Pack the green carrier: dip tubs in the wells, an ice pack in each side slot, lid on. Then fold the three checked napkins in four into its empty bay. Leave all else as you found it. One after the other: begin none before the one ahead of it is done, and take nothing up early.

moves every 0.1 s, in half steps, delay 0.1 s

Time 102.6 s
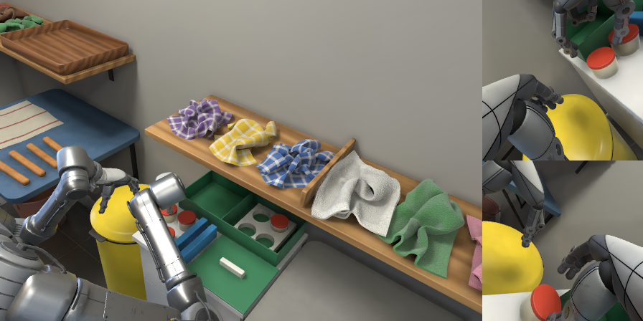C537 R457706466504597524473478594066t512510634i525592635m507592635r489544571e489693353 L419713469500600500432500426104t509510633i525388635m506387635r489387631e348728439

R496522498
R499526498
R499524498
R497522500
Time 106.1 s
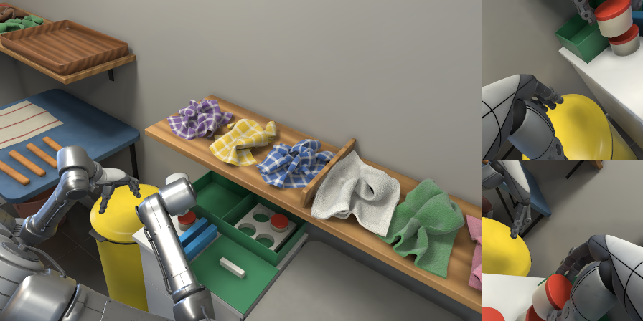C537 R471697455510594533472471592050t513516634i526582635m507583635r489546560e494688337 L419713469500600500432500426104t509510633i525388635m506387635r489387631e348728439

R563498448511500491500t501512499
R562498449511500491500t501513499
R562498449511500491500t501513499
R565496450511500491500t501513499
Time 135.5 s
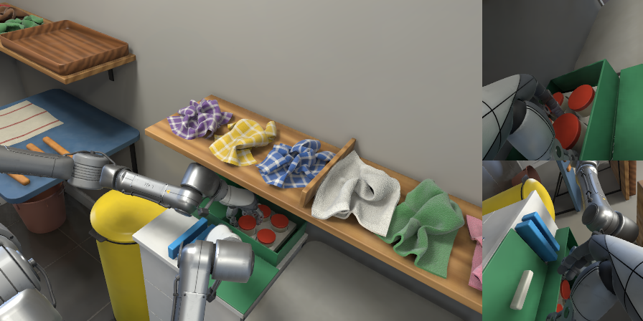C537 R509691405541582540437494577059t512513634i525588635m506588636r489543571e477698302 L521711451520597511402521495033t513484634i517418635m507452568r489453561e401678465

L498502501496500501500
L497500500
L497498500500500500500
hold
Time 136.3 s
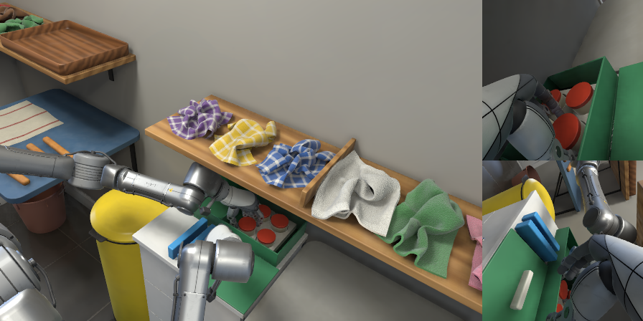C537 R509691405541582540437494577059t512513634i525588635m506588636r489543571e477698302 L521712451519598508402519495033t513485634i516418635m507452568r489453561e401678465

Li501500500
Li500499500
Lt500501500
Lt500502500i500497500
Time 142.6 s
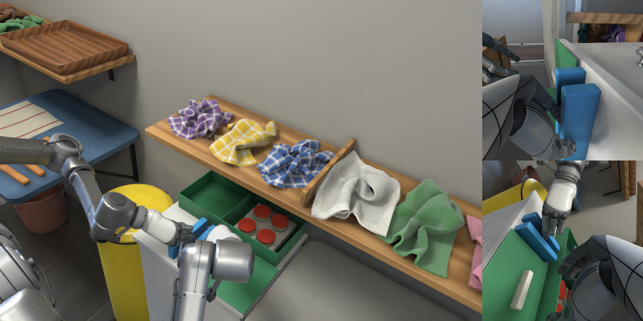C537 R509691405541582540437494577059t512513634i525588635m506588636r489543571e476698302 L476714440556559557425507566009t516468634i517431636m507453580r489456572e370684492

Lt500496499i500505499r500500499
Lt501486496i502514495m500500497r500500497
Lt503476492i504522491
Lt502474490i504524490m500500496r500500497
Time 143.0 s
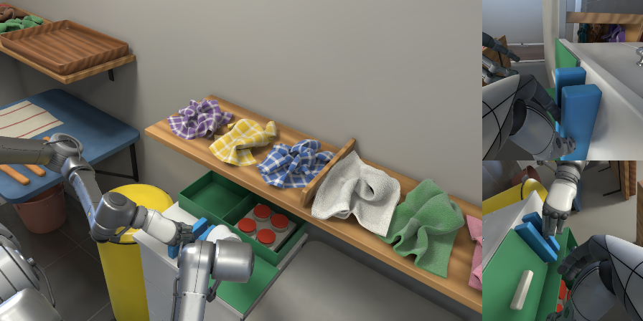C537 R509691405541582540437494577059t512513634i525588635m506588636r489543571e476698302 L476714440556559557425507566007t516467634i517434635m507453578r489456570e370684492

Lt503473490i504524490m500500497r500500497
Lt503474490m500500497r500500497
Lt502474490m500500497r500500497
Lt502475491m500500497r500499497
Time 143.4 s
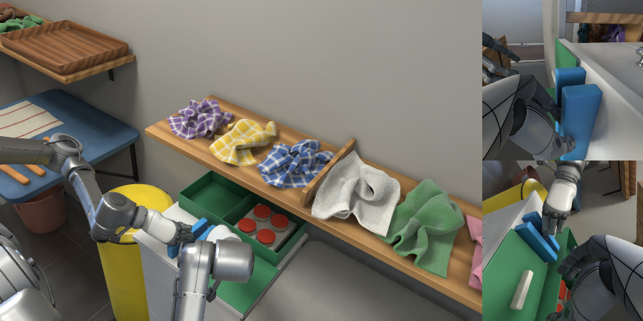C537 R509691405541582540437494577059t512513634i525588635m506588636r489543571e476698302 L476714440556559557425507566006t516466634i518434635m507453574r489456566e370684492

Lt503475491m500500497r500499497
Lt503475491m500500497r500499497
L497494500t503474491m500500497r500499497
L497486500t503474491m500499497
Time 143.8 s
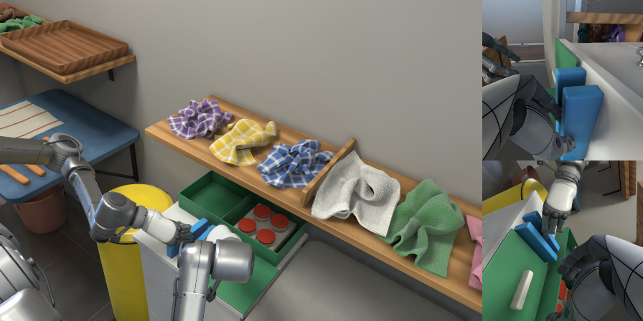C537 R509691405541582540437494577059t512513634i525588635m506588636r489543571e476698302 L475714440556559557425507566006t516466634i518434635m507453570r489455562e370684492

L498474501t503474491r500499499
L498462501t503474490m500499499r500499499
L497458500t503474490
L496458498t504474490
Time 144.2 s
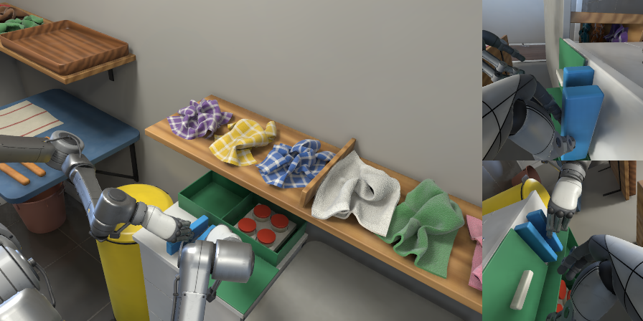C537 R509691405541582540437494577059t512513634i525588635m506588636r489543571e476698302 L476707440556559557425507566007t516466634i519434635m507452568r489454560e371681493

L497458500t504474490e512470511
L496458501t504475491e512470511
L496462501t504475491e510474510
L497466500t504474490
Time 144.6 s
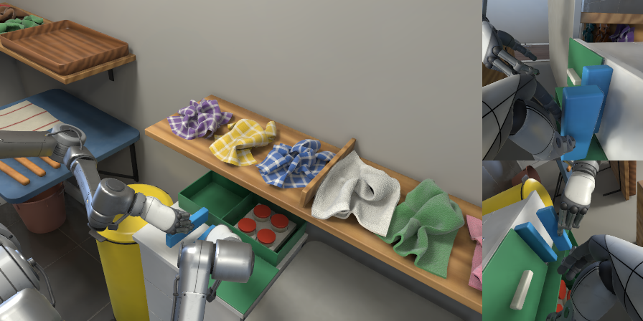C537 R509691405541582540437494577059t512513634i525588635m506588636r489543571e477698302 L475699440556559557425507566007t516466634i519434635m507452568r489454560e374675495

L497474500
L497484500
L497492500
hold
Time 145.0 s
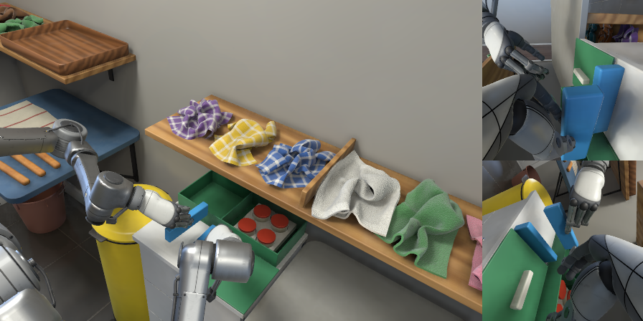C537 R509691405541582540437494577059t512513634i525588635m506588636r489543571e477698302 L475696440556559557425507566007t516466634i519434635m507452568r489454560e374673496

hold
L505498503
L518498509
L534496516499498498500
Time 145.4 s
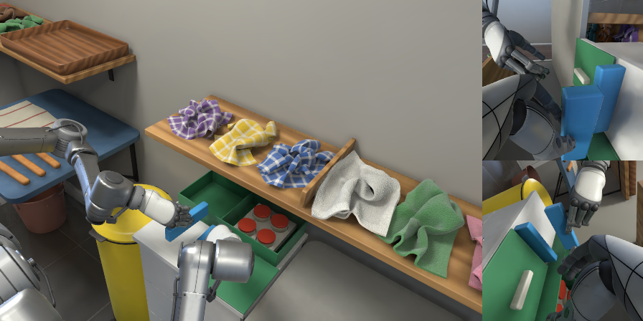C537 R509691405541582540437494577059t512513634i525588635m506588636r489543571e477698302 L476696441556559557425507566007t516466634i519434635m507452568r489454560e375673496

L546496522497498497500
L554496525
L556496527499498496500
L554494525499498496500e521488491
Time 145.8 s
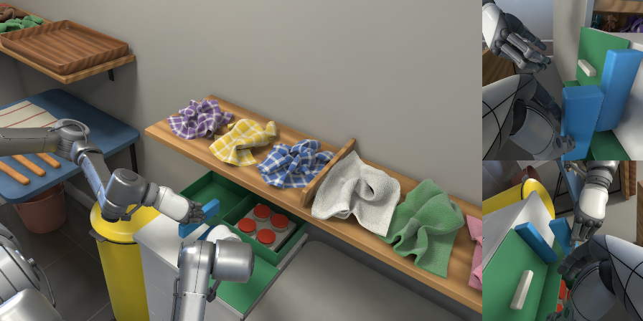C537 R509691405541582540437494577059t512513634i525588635m506588636r489543571e477698302 L487695445556559558424509565007t516466634i519434635m507452568r489454560e379672494

L553494527499498496500
L552494529
L551498531497498497500
L548496536
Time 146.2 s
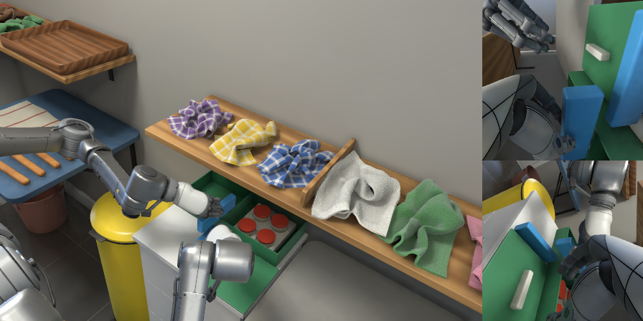C537 R509691405541582540437494577059t512513634i525588635m506588636r489543571e477698302 L499695451556559558423511563007t516466634i519434635m507452568r489454560e383669491

L543496543
L541496547
L538498546
L535498543
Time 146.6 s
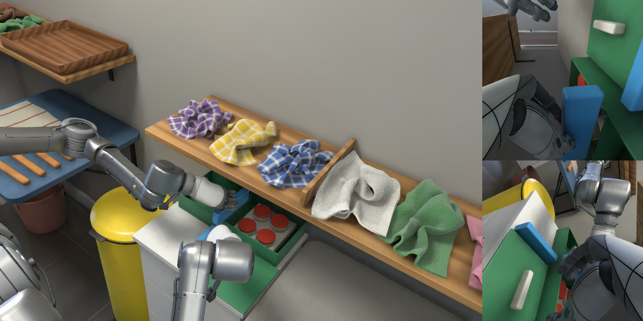C537 R509691405541582540437494577059t512513634i525588635m506588636r489543571e477698302 L509695460556559558423512563007t516466634i519434635m507452568r489454560e386667490

L529498536e513486494
L518502522e509492495
L505506509t506474490
L497506503t507474490
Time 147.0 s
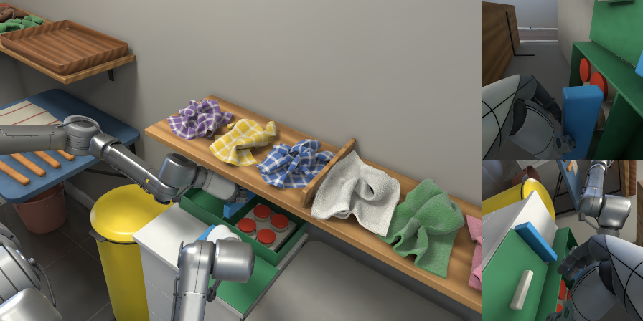C537 R509691405541582540437494577059t512513634i525588635m506588636r489543571e477698302 L515696466556559558423512563007t516466634i519434635m507452568r489454560e388665489

L497500500t507474490
Lt507474490
Lt507474490
Lt507474490
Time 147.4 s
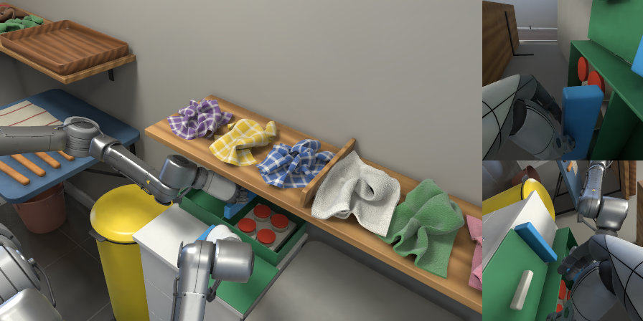C537 R509691405541582540437494577059t512513634i525588635m506588636r489543571e477698302 L515697467557559558423512563007t516466634i519434635m507452568r489454560e388666489

L497500500t507474490
L497502500t507474490
L497508500t507474490
L496512498t507474490
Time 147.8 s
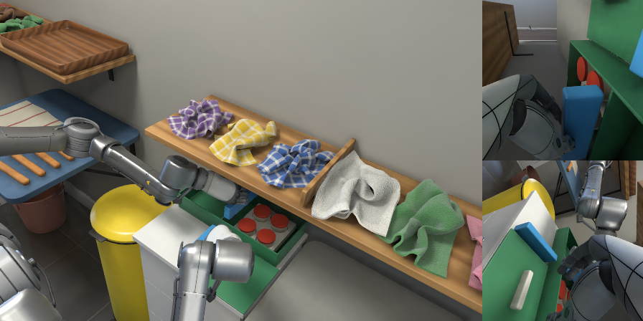C537 R509691405541582540437494577059t512513634i525588635m506588636r489543571e477698302 L515698467557559558423512563007t516466634i519434635m507452568r489454560e388667489

L496516498t508474490
L497516500t508474490
L498516501t508474490
L497514500t508474490
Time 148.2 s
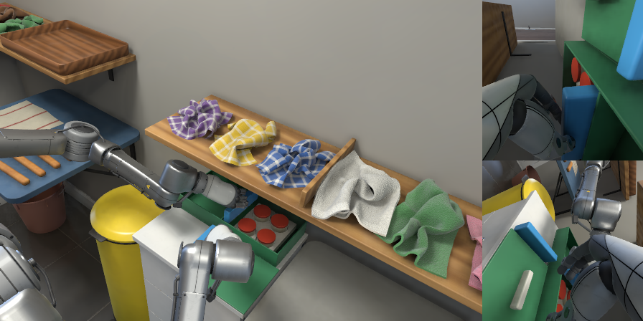C537 R509691405541582540437494577059t512513634i525588635m506588636r489543571e477698302 L515702467557559558423512563007t516466634i519434635m507452568r489454560e387670488

L497512500t508474490
L497510500t508474490
L497506500t508474490
L497504500t508474490
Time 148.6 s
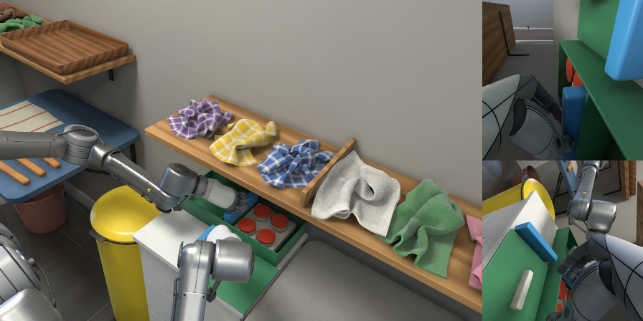C537 R509691405541582540437494577059t512513634i525588635m506588636r489543571e477698302 L515705467557559558423512563007t516466634i519434635m507452568r489454560e387672487

Lt508474490
Lt509474490
Lt509474490
Lt509474490
Lt507480493i502518493
Lt502493498i500506498
